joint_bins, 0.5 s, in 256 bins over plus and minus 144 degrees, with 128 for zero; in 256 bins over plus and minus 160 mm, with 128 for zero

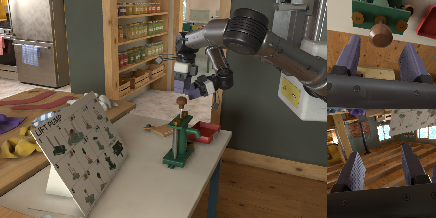R joints 103 37 -122 138 6 -78 111, 485 -96 226, 90 25 -34, -27 96 0, 57. L joints 120 22 -114 99 113 -73 -130, 516 59 290, 7 -2 -100, -33 -94 0, 60. Torso joints 298. Base. Camera 534 1226 617, 4 -94 -33, -100 -5 3

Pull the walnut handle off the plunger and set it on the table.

121 111 133 123 131 115 131 97 125 127 126 128 127 129 128 157 128 128 128 128
